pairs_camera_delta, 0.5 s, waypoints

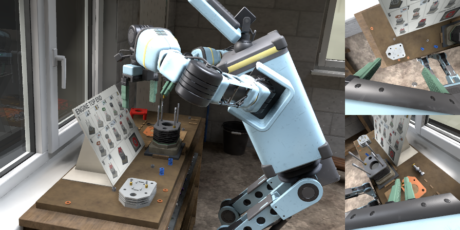R -38 -106 1810, -48 81 -35, -80 -23 56, 10. L -107 -45 1225, -6 95 29, 66 -18 73, 110. Base. Camera 665, 7 -95 -29

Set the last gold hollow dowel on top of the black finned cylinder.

R: position x=-2 y=+5 z=-166 rotation rx=+1.2 ry=-20.0 rz=-6.6 grip=-10 | L: position x=+0 y=-1 z=+0 rotation rx=+0.0 ry=+0.0 rz=+0.1
